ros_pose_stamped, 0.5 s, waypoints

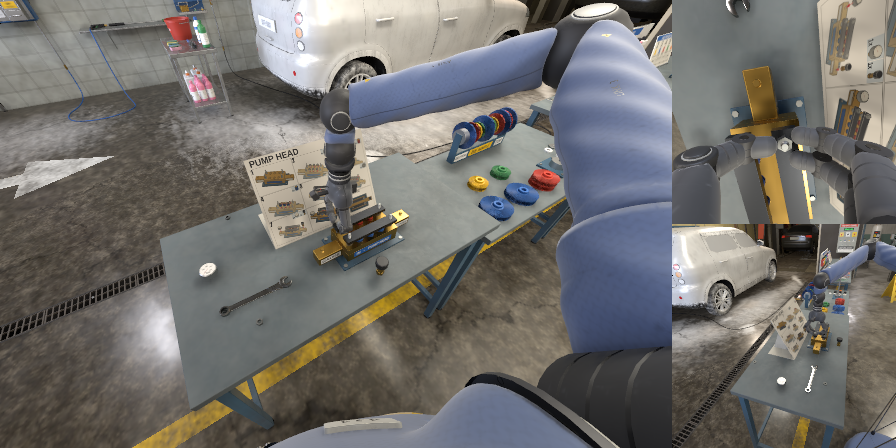R 679 -181 102, 0 0 -100, 100 6 0, 14, tips 0 -19 159, 15 18 160, -15 17 160. Base. Head -15 46. Camera 135 -27 697, 67 -18 -72, -26 -97 0
pose: {position: {x: 0.6792, y: -0.1809, z: 0.1017}, orientation: {x: -0.686, y: -0.727, z: 0.001, w: 0.001}}
gripper: {position: 0.0144}
thumb: {thumb_x: 0.0000, thumb_y: -0.0194, thumb_z: 0.1587}
index: {index_x: 0.0152, index_y: 0.0176, index_z: 0.1599}
middle: {middle_x: -0.0152, middle_y: 0.0175, middle_z: 0.1600}
base: {forward: 0.0000, left: 0.0000, turn_left: 0.000}
head: {pan: -0.261, tilt: 0.805}

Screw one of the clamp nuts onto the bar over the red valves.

pose: {position: {x: 0.6795, y: -0.1822, z: 0.1044}, orientation: {x: -0.395, y: -0.919, z: -0.001, w: -0.001}}
thumb: {thumb_x: 0.0000, thumb_y: -0.0197, thumb_z: 0.1587}
index: {index_x: 0.0152, index_y: 0.0177, index_z: 0.1597}
middle: {middle_x: -0.0152, middle_y: 0.0176, middle_z: 0.1599}
base: {forward: -0.0001, left: 0.0000, turn_left: 0.000}
